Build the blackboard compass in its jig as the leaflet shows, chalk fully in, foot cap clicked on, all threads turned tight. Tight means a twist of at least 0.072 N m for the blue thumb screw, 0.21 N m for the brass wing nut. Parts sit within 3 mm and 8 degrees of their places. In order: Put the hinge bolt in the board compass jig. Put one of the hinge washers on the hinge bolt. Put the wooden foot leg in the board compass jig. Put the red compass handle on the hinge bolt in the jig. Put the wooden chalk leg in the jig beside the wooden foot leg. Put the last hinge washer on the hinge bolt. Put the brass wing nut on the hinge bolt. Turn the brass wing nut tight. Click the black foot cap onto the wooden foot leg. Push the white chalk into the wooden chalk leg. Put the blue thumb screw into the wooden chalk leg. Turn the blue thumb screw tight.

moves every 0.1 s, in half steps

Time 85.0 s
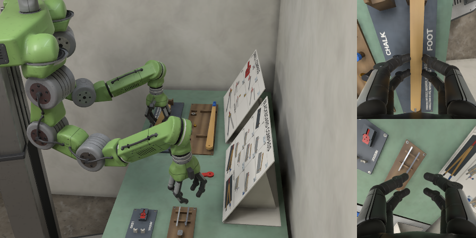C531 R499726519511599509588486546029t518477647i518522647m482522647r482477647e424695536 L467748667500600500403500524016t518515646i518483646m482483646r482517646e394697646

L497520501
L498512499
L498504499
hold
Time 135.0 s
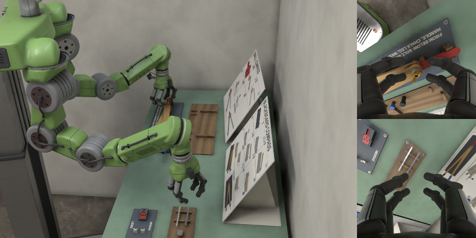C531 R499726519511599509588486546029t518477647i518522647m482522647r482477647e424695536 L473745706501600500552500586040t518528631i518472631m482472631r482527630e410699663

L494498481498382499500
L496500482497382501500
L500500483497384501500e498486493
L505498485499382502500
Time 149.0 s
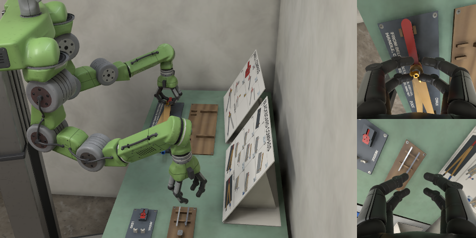C531 R499726519511599509588486546029t518477647i518522647m482522647r482477647e424695536 L478745708501600499595499468012t518516631i518488631m482487631r482513631e414683665

Lt500496500i500505500m500500499r500500499
Lt500496500i500505500m500500499
Lt500495500i500505500
Lt500496500
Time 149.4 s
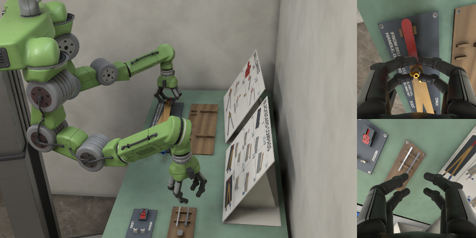C531 R499726519511599509588486546029t518477647i518522647m482522647r482477647e424695536 L478745708500600499595499468001t518511631i518494631m482487630r482514630e414683665

Lt500496500
Lt500496500
Lt500496499
Lt500500499i500503498m500502499r500498499
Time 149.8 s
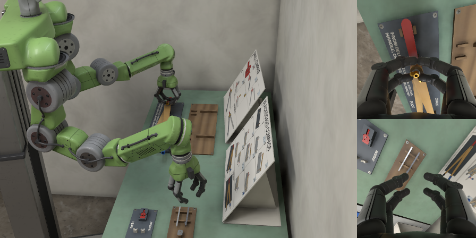C531 R499726519511599509588486546029t518477647i518522647m482522647r482477647e424695536 L478745708501600499595499468000t518508631i518495631m482487630r482513630e414683665

Lt500499498i500505497m500503499r500497499
Lm500504499r500496499
hold
L498498499500508500500i500504498
L504500495500546500500
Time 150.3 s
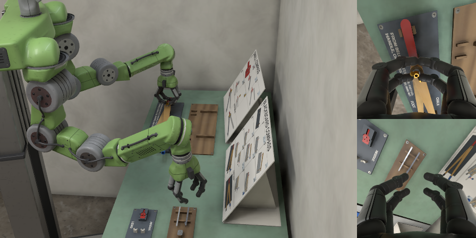C531 R499726519511599509588486546029t518477647i518522647m482522647r482477647e424695536 L478745708500600499593499463000t518508631i518496631m482488631r482513631e414683665

L509500492500588500500
L513500487500614500500
L509500486501618498500
Re502498501 L506500483501618498500e502526494
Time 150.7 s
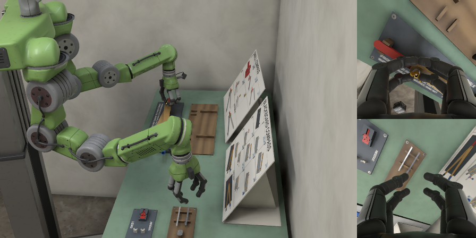C531 R499726519511599509588486546029t518477647i518522647m482522647r482477647e424695536 L480745706500600499549499413000t518508631i518496631m482488631r482513631e415685664

L502500482501618498500
L498500482500618500500i500503498
L496500482500618500500
L491500482500618500500t500499499
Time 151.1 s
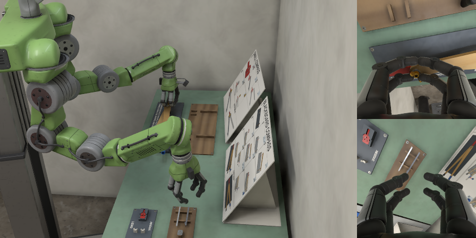C531 R498726519511599509588486546029t518477647i518522647m482522647r482477647e424695536 L481745702500600500468500405000t518508630i518496631m482488631r482513631e415690663

L488500485500618500500
L485500488500618500500r500497498
L482500490500618500500
L481500494500618500500
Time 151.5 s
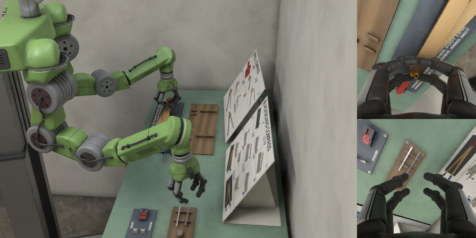C531 R499726519511599509588486546029t518477647i518522647m482522647r482477647e424695536 L478745699500600500405501470000t518509630i518496630m482488631r482513631e412694661

L480500497500618500500
L480500502500618500500
L482500504500618500500
L482500509500618500500
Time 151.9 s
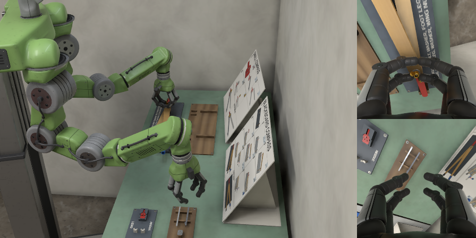C531 R498726519511599509588486546029t518477647i518522647m482522647r482477647e424695536 L475745699501600500409501542000t518509630i518496630m482488631r482513631e409698660

L485500512500618500500i500502498
L488500515502618501500
L490500516502618501500
L494500517502618501500
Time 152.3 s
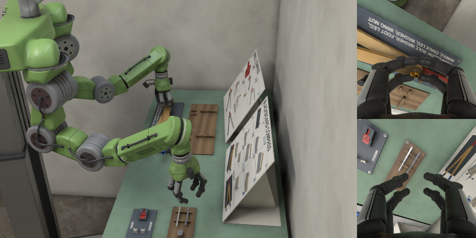C531 R498726519511599509588486546029t518477647i518522647m482522647r482477647e424695536 L472745702501600500470500595000t518509630i518496630m482488630r482513631e409702661

L498500518500618500500
L502500518500618500500t500499499
L505500516502618501500
L508500513502618501500
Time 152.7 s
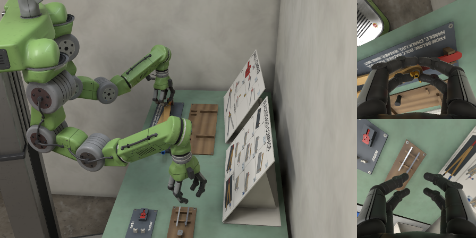C531 R498726519511599509588486546029t518477647i518522647m482522647r482477647e424695536 L473745706501600500559500580000t518509630i518496630m482488630r482513630e411704664

L511500512500618500500
L514500509501618498500
L515500505501618498500
L516500501501618498500
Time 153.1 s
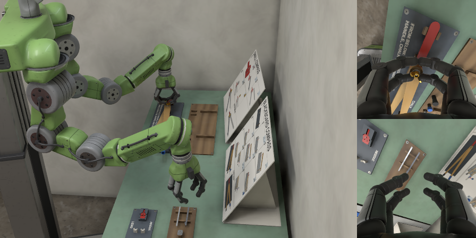C531 R498726519511599509588486546029t518477647i518522647m482522647r482477647e424695536 L476746708500600499600500510000t518509630i518496630m482488630r482513630e415706666

L515498499503610499500
L510498497503572499500
L503498499500530500500
hold
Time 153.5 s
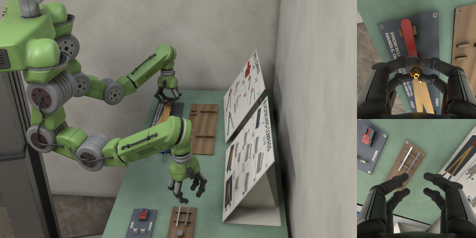C531 R499726519511599509588486546029t518477647i518522647m482522647r482477647e424695536 L478746708500600499594500467000t518509630i518496630m482488630r482513630e417707667

hold
Li500502499
Lt500504500i500496500m500498499r500501499
Lt500513501i500484501m500490500r500509500
Lt500519501i500476501m500485500r500514500
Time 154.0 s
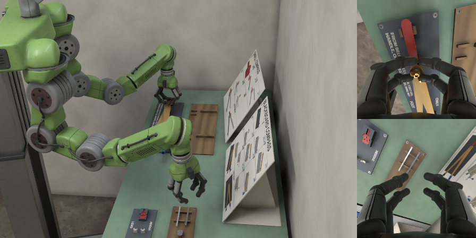C531 R499726519511599509588486546029t518477647i518522647m482522647r482477647e424695536 L478746708500600499595500467005t518513630i518492630m482486630r482515630e417707667

Lt500516502m500486501r500513501
hold
Lr500504500
Lt500501500
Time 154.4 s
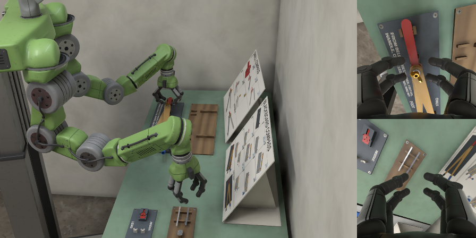C531 R499726519511599509588486546029t518477647i518522647m482522647r482477647e424695536 L478745708500600499595499467041t518529632i518472631m482473631r482527631e417707667

L496500499500492500500t500499499
L490500499500454500500
L483500500500410500500t500499499i500501500
L479500499500386500500
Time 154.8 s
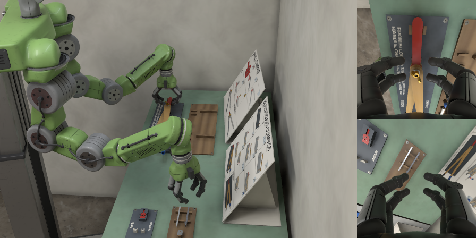C531 R499726519511599509588486546029t518477647i518522647m482522647r482477647e424695536 L477746708500600499600500498041t518528631i518471631m482472631r482528631e416706667

L480498495500382500500
L482498490500382500500
L485498488500382500500
L488500485499382502500
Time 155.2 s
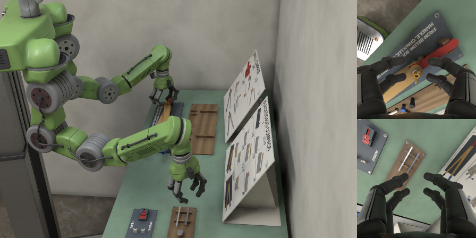C531 R498726519511599509588486546029t518477647i518522647m482522647r482477647e424695536 L473746706501600500568499573040t518528631i518472631m482472631r482528631e412704664

L491500484497384501500
L493500483498384499500
L498498482500382500500
L502498482500382500500e497484490
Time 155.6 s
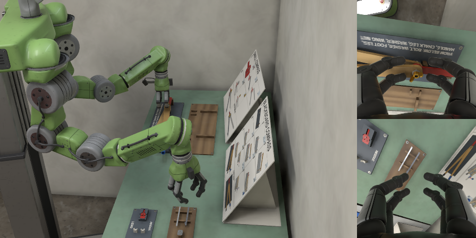C531 R499726519511599509588486546029t518477647i518522647m482522647r482477647e424695536 L472746703501600500492500600040t518528631i518472631m482472631r482528631e409700661

L504498482500382500500e500488494
L508500484498382499500
L511498487498382499500
L511498491498384499500
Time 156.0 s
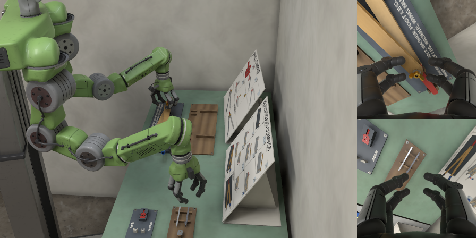C531 R499726519511599509588486546029t518477647i518522647m482522647r482477647e424695536 L474746700501600500420501560040t518528631i518472631m482472631r482528631e409697660

L513498494500382500500
L516500497500382500500
L517498500498382499500
L516498503498382499500
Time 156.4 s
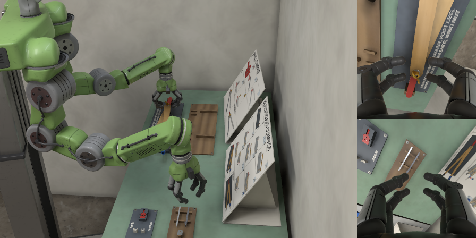C531 R499726519511599509588486546029t518477647i518522647m482522647r482477647e424695536 L477746699500600500402500481040t518528631i518472631m482472631r482528631e411692660

L514498507500384500500e516482510
L511498512500384500500
L510498514501382498500
L505498516501382498500
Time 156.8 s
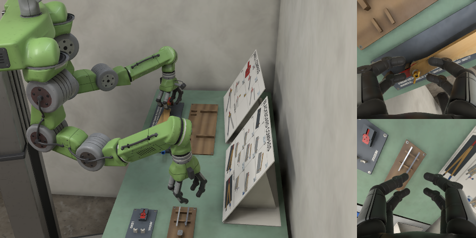C531 R499726519511599509588486546029t518477647i518522647m482522647r482477647e424695536 L480746701500600500448500414040t518528631i518472631m482472631r482528631e414687662

L503498516500382500500
L499498516500384500500
L496498518500384500500e504486508
L492500516500382500500e500500506
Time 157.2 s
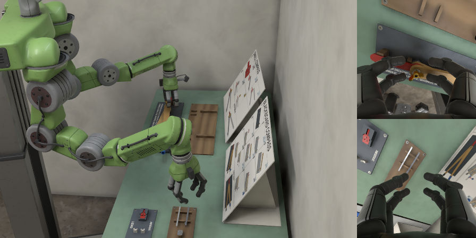C531 R499726519511599509588486546029t518477647i518522647m482522647r482477647e424695536 L481746704500600500518500402040t518528631i518472631m482472631r482528631e415683664

L488498515500382500500e498502506
L485498512500382500500e495502502
L484498509500390500500e493500502
L488500504500428500500e496502501
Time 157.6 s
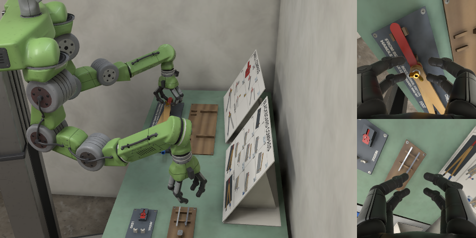C531 R499726519511599509588486546029t518477647i518522647m482522647r482477647e424695536 L479746707500600499585499448040t518528631i518472631m482472631r482528631e414683665

hold
hold
hold
Lt500495500i500505500m500505500r500495500
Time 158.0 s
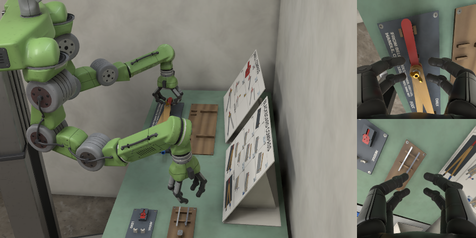C531 R499726519511599509588486546029t518477647i518522647m482522647r482477647e424695536 L478746708500600499595499468040t518528631i518472631m482472631r482528631e414683665

L498498499500500500500
Li500505500m500505500r500495500
Lt500497500i500505500m500505500r500495500
Li500505500m500505500r500495500
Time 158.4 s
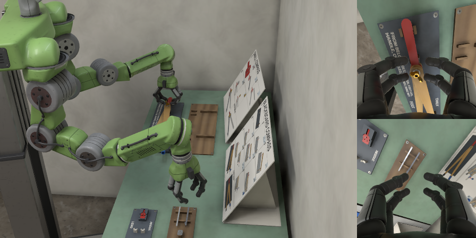C531 R499726519511599509588486546029t518477647i518522647m482522647r482477647e424695536 L478746708500600499595499468028t518523631i518479631m482478631r482522631e414683665

Lt500498500i500505500m500505500r500495500
Lt500497500i500505500m500505500r500495500
Lt500496500i500505500m500505500r500495500
Lt500496500i500505500m500505500r500495500
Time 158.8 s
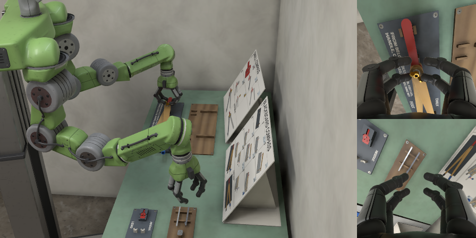C531 R499726519511599509588486546029t518477647i518522647m482522647r482477647e424695536 L478746708500600499595499468020t518520631i518484631m482483631r482517631e414683665

Lt500496500i500506500m500505500r500495500
Lt500496500i500505500m500505500r500495500
Lt500496500i500506500m500502500r500500499
Lt500496500i500506500m500500499r500501500
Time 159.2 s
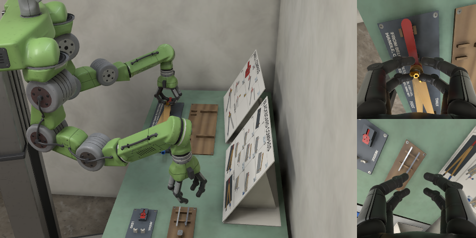C531 R499726519511599509588486546029t518477647i518522647m482522647r482477647e424695536 L478746708500600499595499468008t518514631i518490631m482487631r482514631e414683665

Lt500495499i500506499m500500499r500501499
Lt500495500
Lt500496500
Lt500496500
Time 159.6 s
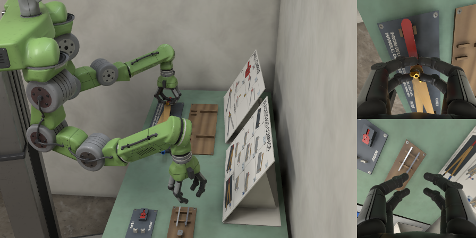C531 R499726519511599509588486546029t518477647i518522647m482522647r482477647e424695536 L478746708500600499595499468000t518509631i518495630m482487631r482515631e414683665

Lt500496500i500501500
Lt500496500
Lt500500499i500503499m500503499r500497499
Lt500500498i500504498
Lt500499497i500505497m500505498r500496498
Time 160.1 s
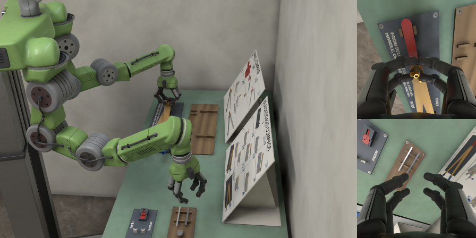C531 R499726519511599509588486546029t518477647i518522647m482522647r482477647e424695536 L478746708500600499595499468000t518508631i518495631m482487631r482514630e414683665

Lt500497498
Lt500497499
L501498496500526500500r500496499
L508498494500570500500
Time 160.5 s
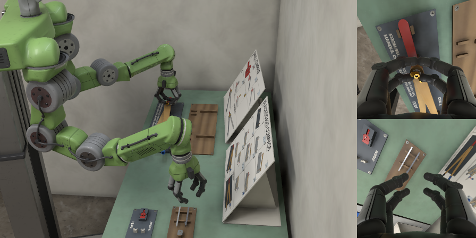C531 R499726519511599509588486546029t518477647i518522647m482522647r482477647e424695536 L478746708500600499592499462000t518508631i518496630m482488630r482514630e414684665

L512498489500604500500
L511498487501616498500
L508498484501618498500t500498498
Re502498501 L504498482501618498500e503524492
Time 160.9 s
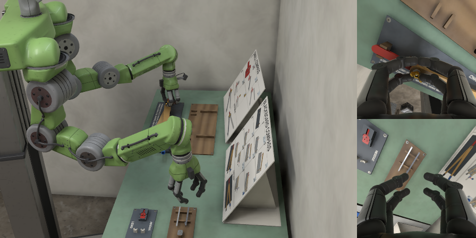C531 R499726519511599509588486546029t518477647i518522647m482522647r482477647e424695536 L481746705500600500529500404000t518508631i518496630m482488631r482514631e415686664

L500500481500618500500i500503498
L496500482500618500500t500499499
L493498483500618500500
L491498484500618500500
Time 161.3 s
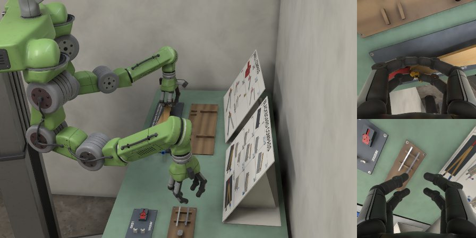C531 R499726519511599509588486546029t518477647i518522647m482522647r482477647e424695536 L480745701500600500449500414000t518508630i518496630m482488631r482514631e414691662

L486498487500618500500i500502499
L483500488500618500500
L482500492500618500500
L480500495500618500500
